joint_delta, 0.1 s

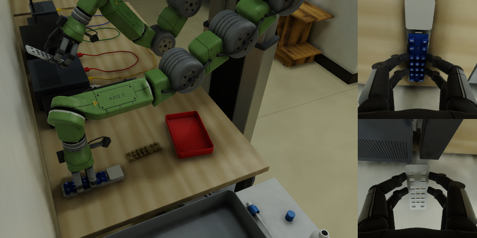R joints 18 -23 46 118 137 123 47, 482 -328 991, 64 -21 -74, 30 95 0, 39, tips 19 -26 145, 18 28 146, -18 28 146, -18 -27 145. L joints -19 53 1 38 36 -111 -58, 648 6 805, 0 0 -100, 38 93 0, 32, tips 19 24 146, 18 -24 146, -18 -24 146, -18 23 146. Torso joints 674. Base. Camera 920 558 1555, -58 -47 -66, -66 75 4

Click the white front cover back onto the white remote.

R500500500500500500500485t500535482i501448467m501449468r501550471 L500500500501500500500508t500505500i500495500m500495500r500506500 B500500500
